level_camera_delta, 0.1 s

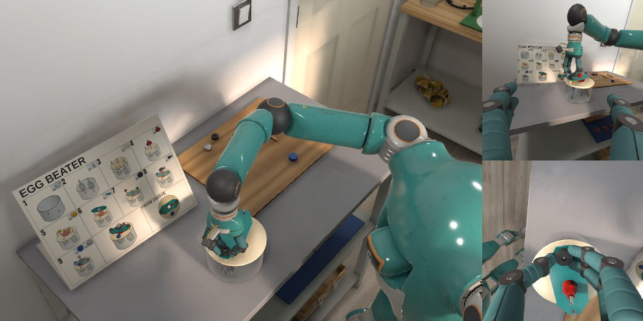R -37 1029 696, 0 100 0, -89 0 46, 14, tips 0 -16 145, 12 15 147, -12 15 147. L 64 972 425, -49 7 87, 87 0 49, 126, tips 0 75 145, 12 -74 147, -12 -74 147. Base. Camera 1170, 0 72 70, 100 0 0

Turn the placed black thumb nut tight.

R499500498500559500486t500510496i500491497m500492497 L500500500
